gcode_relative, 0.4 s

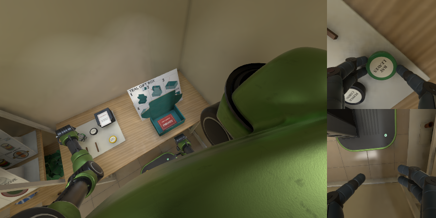R 110 -231 704, 0 0 -100, 100 0 0, 60, tips 0 -39 145, 12 38 146, -12 38 146. L 609 403 851, 0 0 -100, 82 58 0, 51, tips 0 35 145, 12 -33 146, -12 -33 146. Base. Camera 86 -33 1750, 40 -24 -89, -52 -86 0

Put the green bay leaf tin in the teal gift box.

T2 G91 G1 X-0.4 Y-1.6 Z16.9 A0.2 B-0.1 C-0.5 S34.7
T2 M100 (thumb) 0.0 -7.7 -2.6
T2 M100 (index) 0.0 7.9 -1.4
T2 M100 (middle) 0.0 7.5 -1.5
